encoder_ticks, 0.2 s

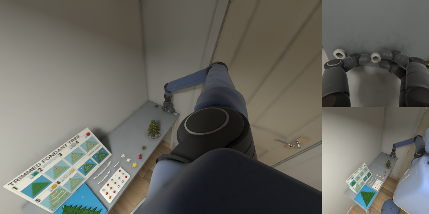R joints 57 81 -93 83 -52 -13 85, 533 -861 5, 3 -20 -98, 99 12 1, 19, tips 0 -22 158, 15 19 159, -15 19 161. Torso joints 897. Base. Head -55 43. Camera 101 -79 899, 42 -60 -68, -82 -57 0
2695,2969,993,2994,1451,1903,3016,19,0,-22,158,15,19,159,-15,19,161,897,0,0,2048,1419,2532

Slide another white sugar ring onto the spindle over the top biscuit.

2695,2969,993,2995,1450,1902,3016,4,0,-18,157,15,16,158,-15,14,159,897,0,0,2048,1419,2532
